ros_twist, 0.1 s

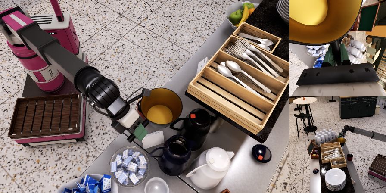R 840 703 295, 40 50 -77, 60 50 63, 17. Camera 1108 694 950, -53 5 -85, 10 99 0

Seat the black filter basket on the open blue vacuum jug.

twist: {linear: {x: 0.195, y: 0.108, z: 0.032}, angular: {x: 0.02, y: 0.01, z: -0.07}}
gripper: {position: 0.000}
